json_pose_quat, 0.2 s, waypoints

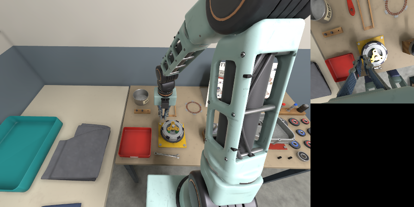R 397 103 162, 0 0 -100, 0 -100 0, 9. Base. Camera -4 136 753, 63 1 -77, 2 -100 0
{"arm": {"position": [0.397, 0.103, 0.162], "rotation": [0.000, -1.000, -0.001, 0.001], "gripper": 0.009}, "base": [0.000, 0.000, 0.000]}

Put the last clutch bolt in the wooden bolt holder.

{"arm": {"position": [0.435, 0.130, 0.144], "rotation": [0.002, -1.000, -0.001, -0.002], "gripper": 0.000}}
